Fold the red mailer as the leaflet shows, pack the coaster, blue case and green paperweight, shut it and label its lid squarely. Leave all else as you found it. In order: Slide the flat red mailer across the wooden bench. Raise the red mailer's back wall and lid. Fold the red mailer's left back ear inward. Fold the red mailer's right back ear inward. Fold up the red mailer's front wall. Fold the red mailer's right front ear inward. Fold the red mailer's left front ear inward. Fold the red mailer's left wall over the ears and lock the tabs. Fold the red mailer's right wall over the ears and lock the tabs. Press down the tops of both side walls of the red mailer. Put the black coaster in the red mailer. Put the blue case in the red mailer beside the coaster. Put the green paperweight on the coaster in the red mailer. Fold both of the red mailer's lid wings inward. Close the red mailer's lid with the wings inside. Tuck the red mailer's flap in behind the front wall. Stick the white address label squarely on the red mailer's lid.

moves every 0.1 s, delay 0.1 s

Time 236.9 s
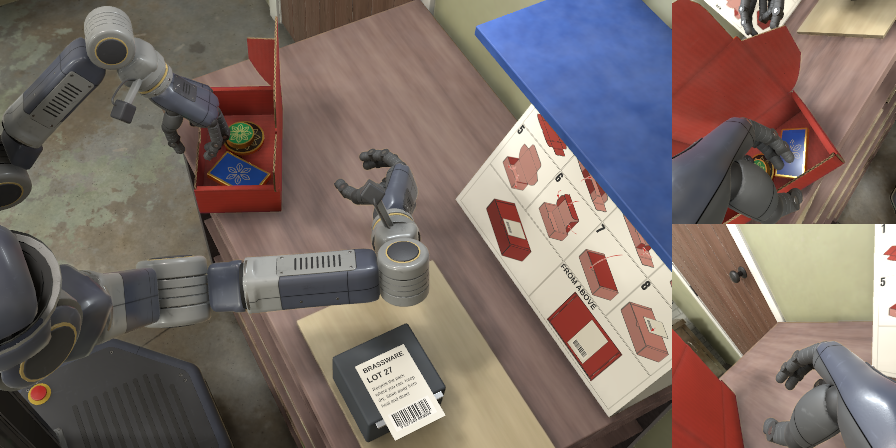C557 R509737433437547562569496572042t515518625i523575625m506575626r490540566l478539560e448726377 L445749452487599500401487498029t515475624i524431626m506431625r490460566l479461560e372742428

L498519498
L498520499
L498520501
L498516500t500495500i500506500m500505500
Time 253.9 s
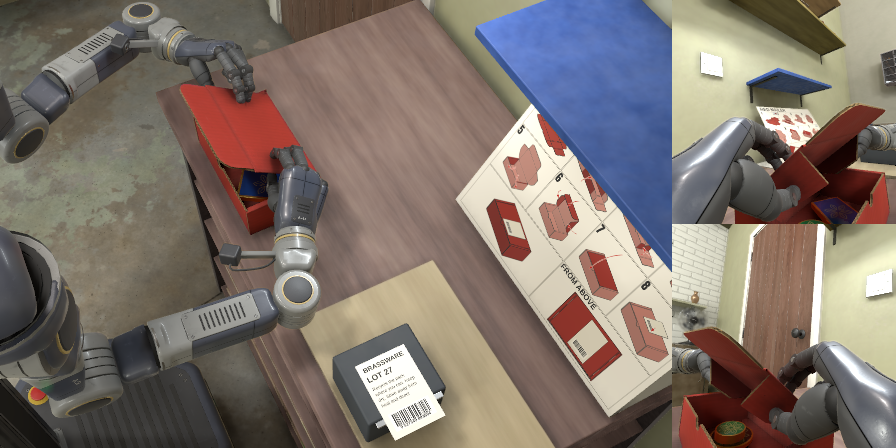C557 R478746441467547582539428557020t513531624i524566625m507565625r491541561l479540555e418740354 L459745476549546426431572500021t514471625i524434626m506436625r490460565l479461559e373738456

R498502497494495502500m499500500r500500501 L496502499503506506500t500499500i500501500m501500500e497495513
R497502496490491503500t500499500i500501500m500501500 L494502499504508509500t500501500i500499500m500499500
R496503495489490503500t501499500i500502500m500502500 L493503499504509510500t501502500i500498500m499498500
R496503495489489503500t501501500i500500499m500499500 L494503499503510511500t501500500i500500499m499501500
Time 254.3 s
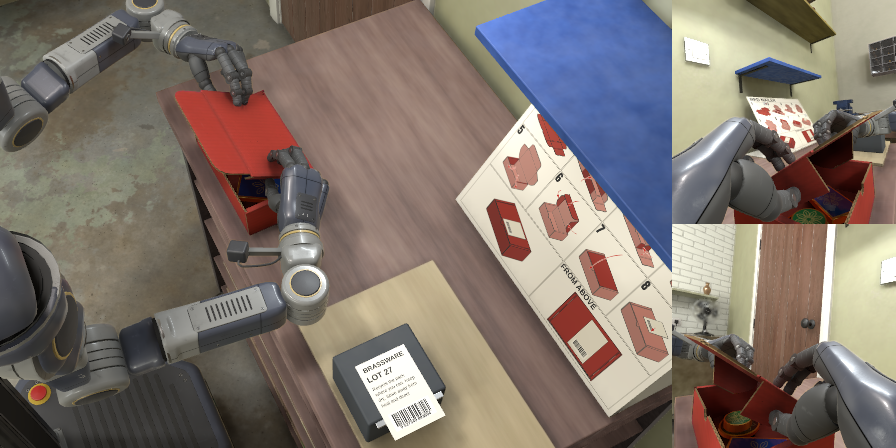C557 R476747440457555572534436569026t512528624i524568626m507569626r491541561l479540555e421739358 L457747476534555424424564511027t513474625i524432626m506432626r490460565l479461559e372735463

R498502495489487504500t501500500i500501500m500499499 L496501500503512511500t501500500i500499500m499501500
R501501496489487505500t502492500i500508500m500506499r500500501l500500501 L498501501502513511500t501507499i500492499m500494499
R503501497490487505500t503490499i500508500m499507498r500500502l500500502 L499501502502513512500t502509499i499491500m500492499r500500501
R502500497491489504500t503490499m499506499l500499503 L500501502502511510500t502509499m500492499
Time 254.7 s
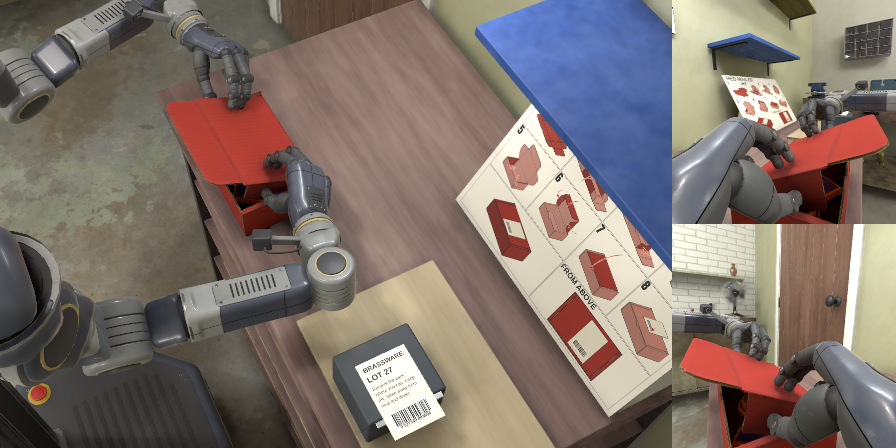C557 R476748438441561552523451584039t514521624i524574625m507575625r491541562l479540556e430735368 L455748477509561422418549529040t514480624i524426626m506425625r490460565l479461559e376729474

R501499497495494502500r499500502 L500500500501506505500t501503500i500498500l500500501
Rt500499500r499500502 Lt499500500
Rt500502500r500500502l500500501 Li500501500m500497500
Rm500498500 Lt500494500i499504500m500502500l500500499
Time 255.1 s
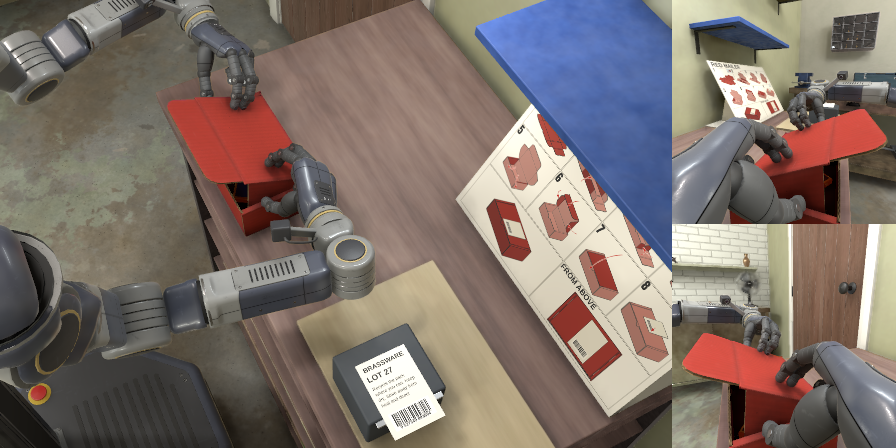C557 R476748437437562546519455587046t515516624i524575625m506579625r490540565l479539559e433734370 L454748478502562422417545533046t515483624i524424626m506420625r490460566l479461560e378727476

Rr500500501 Lt500492499i499505499m500504499r500500498l500500498
Rm500497500 Lm500505500r500500497l500500497
Rm500496500 Lt500495499i500503499m500505499r500500497
L500500498m500505500r500500497l501499498
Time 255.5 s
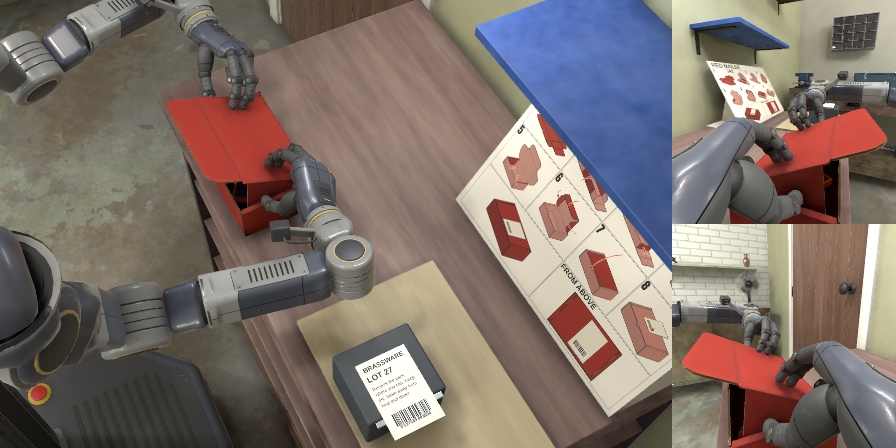C557 R476748437437562546519455587044t515518624i524575625m506579625r490540566l479539559e433734370 L455748478503562422417545533037t515477623i523429625m506421625r490460563l478461557e378727476

Rm499496500 Lr500500497l501499498
Rm499496500 Lt500499500m500503500l501499498
Lt500500501i500499501m500502500r500499498l500500498
Rt500497500i500504500m499500500 Lt500501501m500501500r500499499l500500499
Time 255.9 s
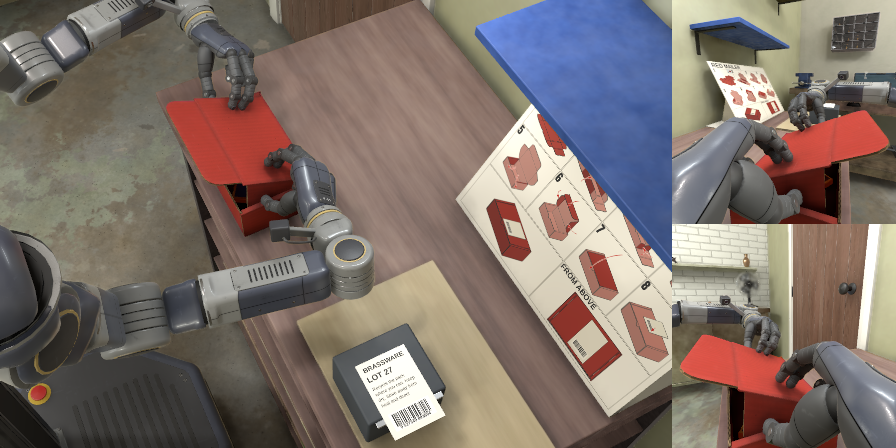C557 R476748437437562546519455587044t515518624i524575625m506577625r490540566l479539559e433734370 L455748478503562422417546533036t515477624i523429625m507422625r490459560l479459554e378727476

R499502495t500492500i500509500m500507500 L497501501t500503501i500497501m499500500r500499501l500500501
R499504491m500508500 L493503503t500508500i500492500m500497500r500501504l501501503
R499504492m500507500 L493504502t500512500i500489500m500495500r500501505l501502503
R498504496 L496505500t499513500i500490500r500501505l500502503
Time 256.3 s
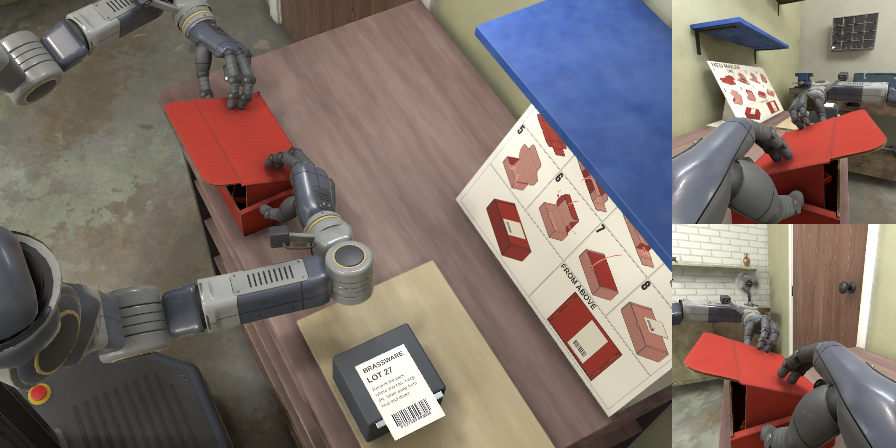C557 R476749434437562546519455587060t515510624i524584625m506586626r490540566l479539559e432735369 L453749479503562422418546533045t517479624i523421626m507418625r491460563l479461557e377727476

R498505498 L498507499t498515500m499497500r500500502l500500502
R499507499 L498509498t495516500r500500501
R497507503m500497500 L500509494t492518500l500500501
R495505507m499495500 L503508490t490522500m500501500l500500501
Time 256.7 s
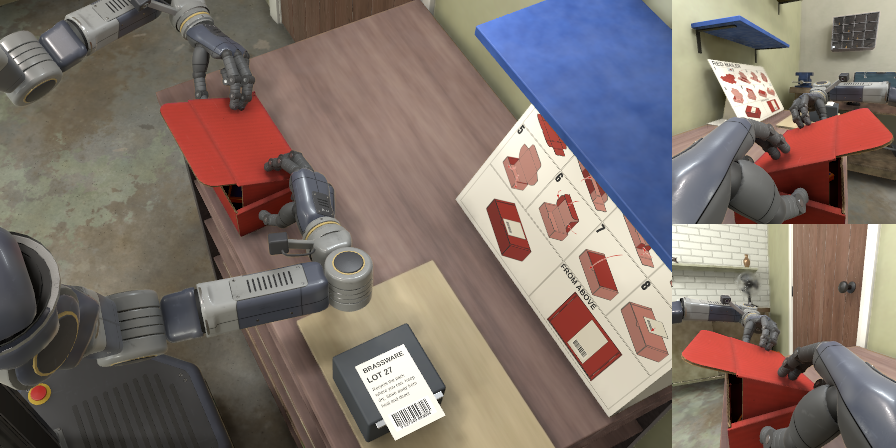C557 R475751435437562547519454587062t515510624i524584625m507590625r490540566l479539559e432735368 L452750479503562422417545533049t524480623i523416626m506415625r491460566l479461559e378727476

R499503507m499494500e501497507 L507507493501501500500t486523500
R505502506499500500500m499494500 L511507498t485523500
R510502507499501500500t499500501m499494500 L513508502500501500500t483522499
R511501506 L514508504500501499500t478520498
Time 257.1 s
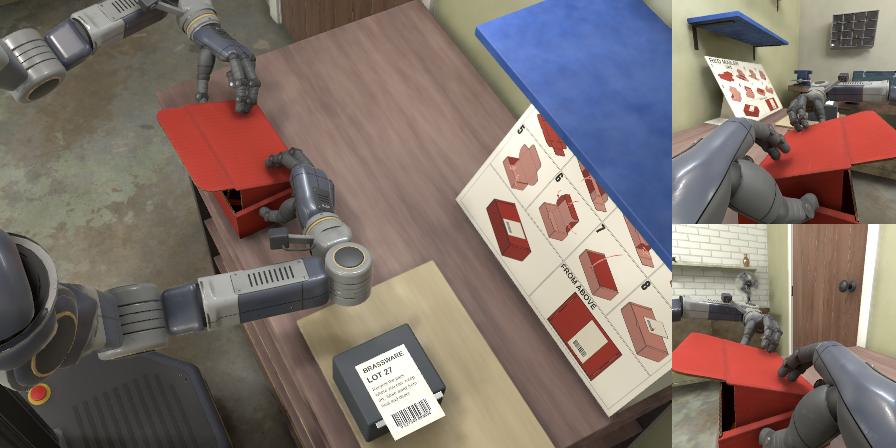C557 R477752437437562547520454587063t515508624i524584625m507587625r490540566l479539559e434734371 L456750478500562421417544534060t532491624i523415626m506416625r491460566l479461559e381725478

R511501506499501500500t499502501m499494500 L513507505t474517498
R510501506t500501500m499497500 L512507505501501498500t472515498
R507501502499501500500t500504500i500497500 L507507504t469514497
R504501498t501507499i499496500m500497499r500500498l500500498 L502508504t467512497
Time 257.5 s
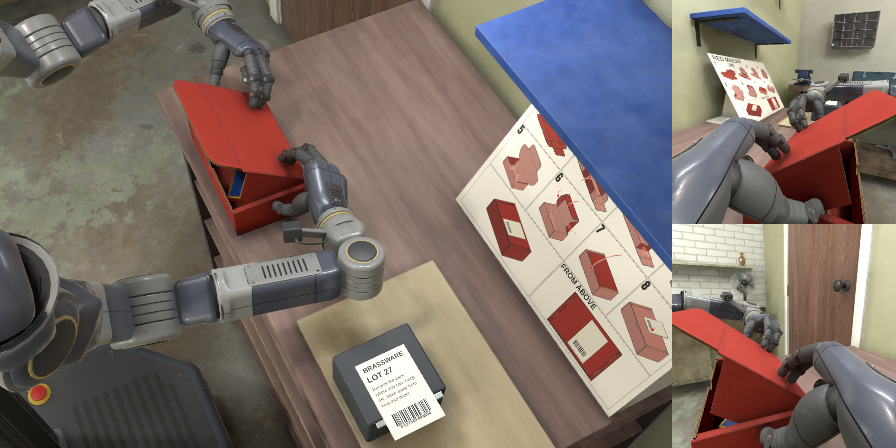C557 R481752439438562548521455587060t515510625i524584625m506585625r490540566l479539559e437732373 L461750481498562421417543536063t532494624i523415626m506416625r491460566l479461559e387722482

R502500497t500499500i499500500m500499500r500500501l500500501 L499508503t475504500i500502500m500503500e499498502
Rr500500501 L499508500t483494501i500506500m500507499r499499498l500500498
R500500500i500501500l501500501 Lt484498501i500503500m500504500r500500497
Lt485499500m500505499r500500497l500500498
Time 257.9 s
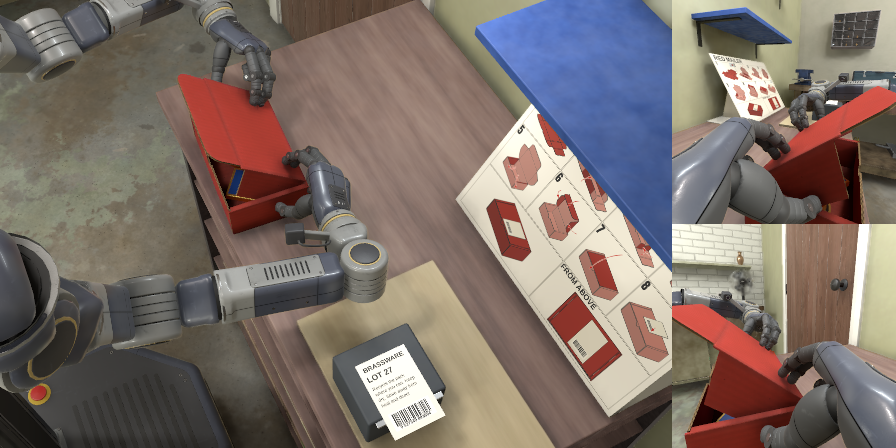C557 R482752438438563548521455587059t515510625i523584625m506584625r490540566l478539560e437732373 L460750482499562421417543536057t531488624i524418626m506416626r490460564l479461558e387721483

L500506498501500497500l500499498
Lr500499499
Li500502500r500499499
R500500501 Lr500499498l501500498
Lt484503501r500499497l501499498
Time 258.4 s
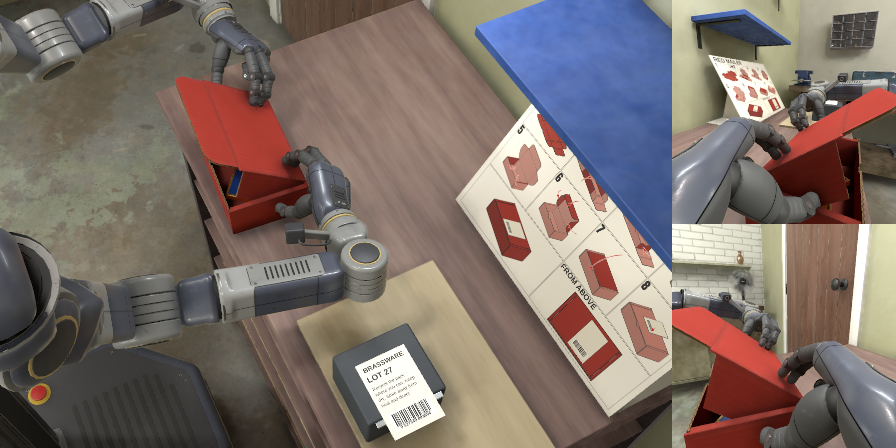C557 R482752439438563548521455587060t515509625i523584625m506584625r490540566l479539560e437732373 L460751482499562422418544536056t531487624i524417626m507416625r490459562l478460556e386721483

Lt484505501i500501500m500504500
Lt484506501m500503500r499500499
Lt484507501i500500499r499500501l500501501
R502492497498504500500t500493500i500507500m500507500 Lt484508501i500499500m500502500r500501502
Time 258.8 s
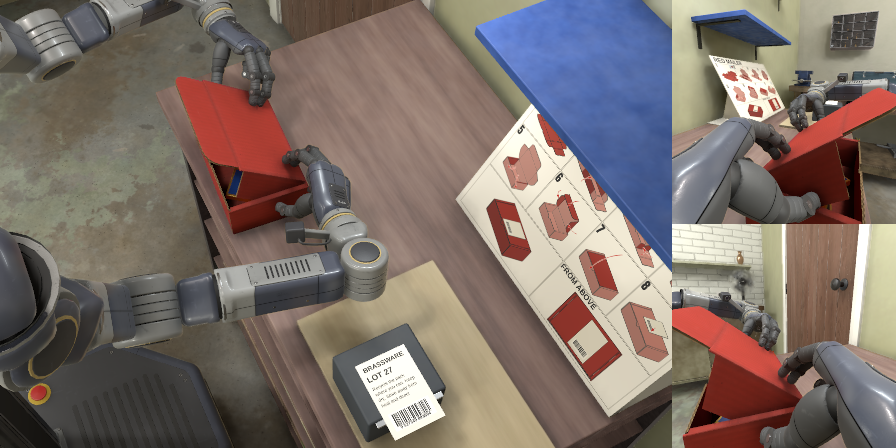C557 R482752439438563548521455587060t515509625i523584625m506584625r490540566l479539560e438732373 L461751482499562422418544536056t531487624i524417626m507416625r490458560l479459554e386721483

R507474491493513498500t500484500i500516500m500516500 Lr500501503l500501502
R509459487489521497500t500480498i500517500m500521500 Lt484509500
R501451494487525497500e475506494 Lr500500502l500500502
R492450505486526497500i500506499e475502499
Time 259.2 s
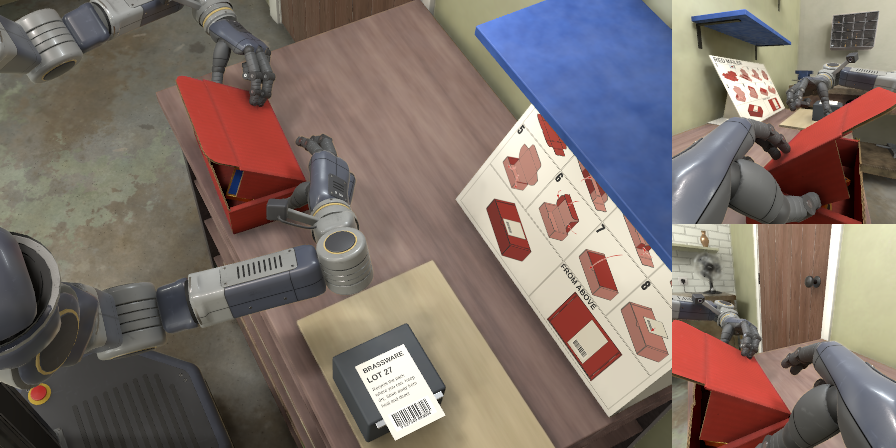C557 R485737436455572552544467584096t514490624i524603625m506605626r490540566l479539560e429735370 L461751482499562422418544536057t531488624i524416626m507416626r490459563l478460557e386721483

R484453516485527496500 Lr500500502
R478458523486527496500 Ll501500501
R474466528487527496500
R473475531486527497500e488490516
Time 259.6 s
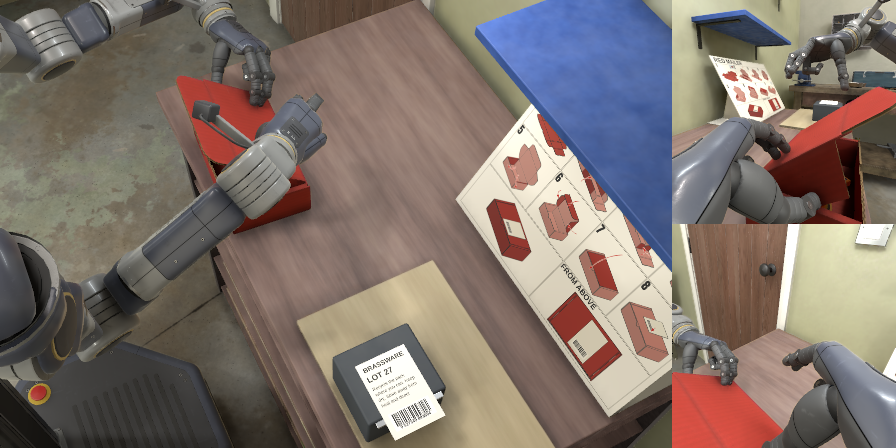C557 R477719445481585548573480565096t515488623i523604625m506607625r490540566l479539560e419733373 L461751482499562422418544536057t531488624i524416626m507416626r490459565l479460558e386721483

R471485534486527497500e492488518
R471495536485527496500e486483525 Lm500502500
R470507535485528496500
R471518529486527496500
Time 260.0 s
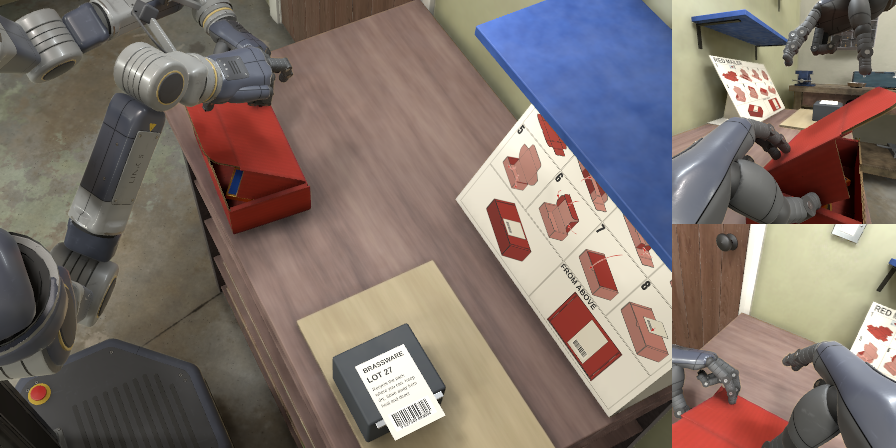C557 R464717460502595531593487534096t515488623i523604625m506607625r490540566l479539560e413725383 L461751482499562422418544536057t531488624i524416626m507416626r490459565l479460558e386721483

R475525513492517496500
R480529498
R484531491500501499500
R486529492500500499500t501500500 Lt488505501m500498500r500500501l500501501
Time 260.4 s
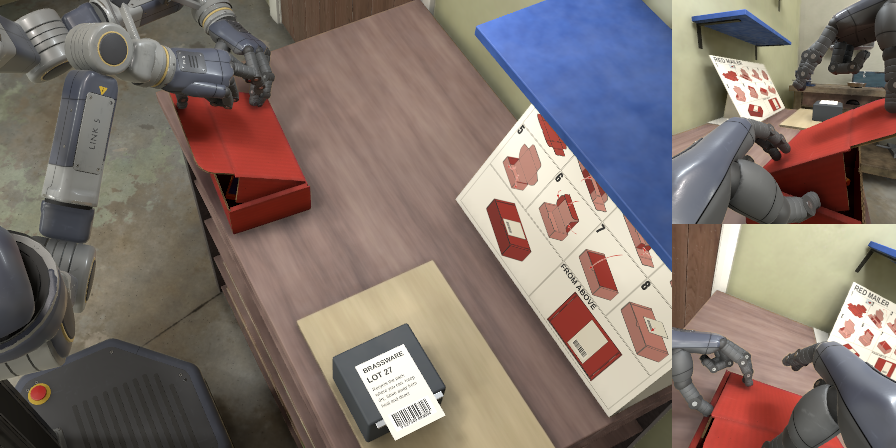C557 R455729462510597524597485520096t515488623i523604625m506607625r490540566l479539560e409727380 L460751482499562422418544536055t531487624i524416626m507417626r490459565l479460558e386721483

R487528494500500498500 Lt486505501
R489526496500500498500t500499500 Lt483506501r500500501l500500501
R494516497 Lt480507501
Lt478508500
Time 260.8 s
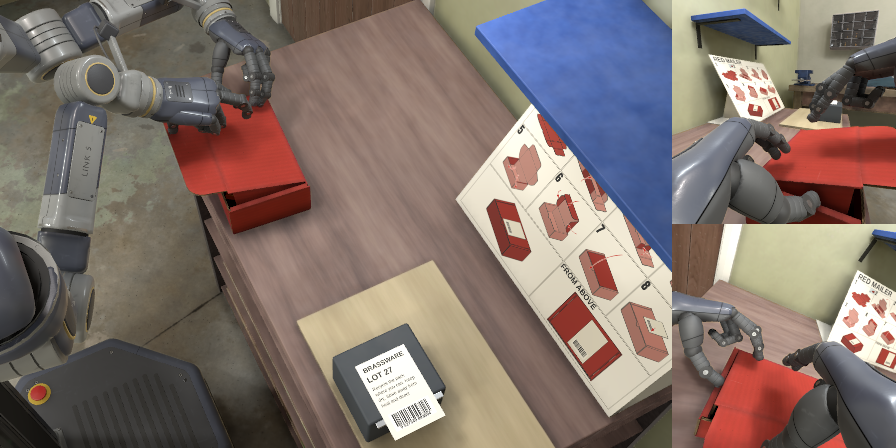C557 R450739460512596524596483520096t516488623i523604625m506607625r490540566l479539560e409732373 L460751482499562422418544536056t532486624i524416626m507415626r490460566l479461559e386721483

R500500499 Lt476509500
Lt474510499
L501504499t472510499
Rt499499499 L501493501t469510498
L502480503502500498500t469514497i500498500m500498500
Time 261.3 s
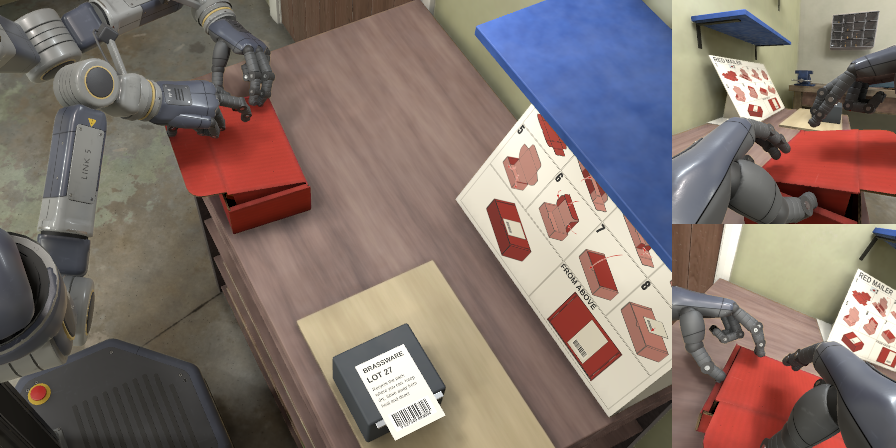C557 R450739460512596524596483520096t516488623i523604625m506607625r490540566l479539560e409732373 L460750482499562422417544536055t525486624i524416626m507415626r490460566l479461559e386721483

L508473504508500500500t472524494i500489500m500490500
L515473505516501503500t483527491i500481499m500482499
Rt500501501 L519487503520501505500t507518498m500482499
R499500498501500499500 L522505500521501505500t518505503
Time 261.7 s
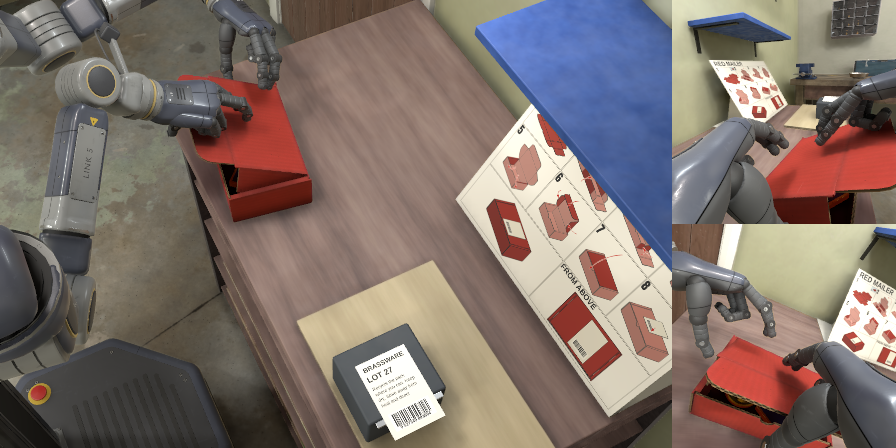C557 R450740461512596524596483520096t515487622i523604625m506607625r490540566l479539560e409732373 L465740485496574433417534543096t492513618i524400626m507401625r490460566l479461559e387716487

R497507498501500497500 L520516498521501505500t520497505i500496499e510488507
R494514498501500495500 L516521498521501506500e507491505
R494519498502500493500 L509523497520501506500e503497502
R495521498502500491500 L502524495519501505500e497503499
